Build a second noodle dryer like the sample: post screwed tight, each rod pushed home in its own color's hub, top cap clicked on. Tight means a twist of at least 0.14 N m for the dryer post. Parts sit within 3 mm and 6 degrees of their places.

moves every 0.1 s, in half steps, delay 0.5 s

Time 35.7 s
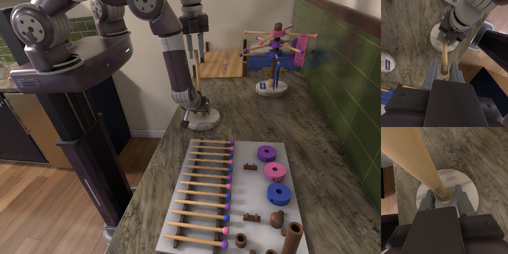C535 R500616446523571567595500467046e471508407 L500559444501600499403500477026e455455472

L497498499500380500500
L496498500500380500500
L496498502500380500500
L498498501499378498500
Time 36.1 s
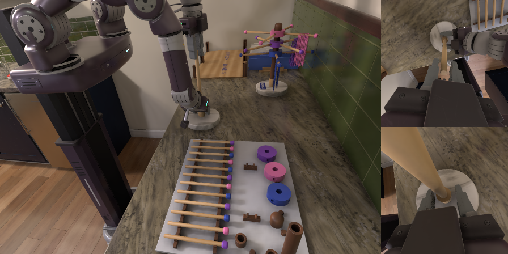C535 R500616446523571567595500467046e471508407 L500559444501600500457500410026e455455472

L498498501499378498500
L498498501500380500500
L498498501500382500500
L498498501499380498500
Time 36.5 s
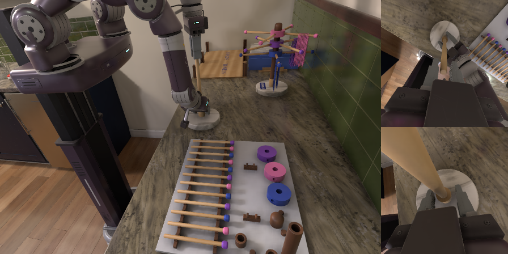C535 R500616446523571567595500467046e471508407 L500559444500600500542500409026e455455472

L498498501499378498500
L498498501500382500500
L498498501500400500500
L498498501499422498500
